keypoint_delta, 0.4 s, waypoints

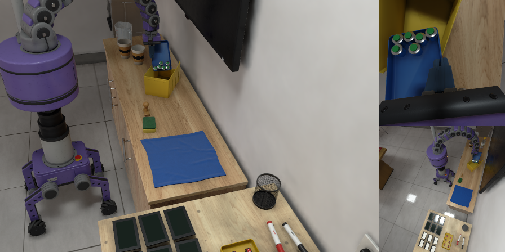R -172 946 1863, 1 100 -4, -97 0 -23, 2. Base. Camera 966, 3 62 79, 100 -5 0

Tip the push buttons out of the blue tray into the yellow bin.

R513514441481491571490491573 B500501500
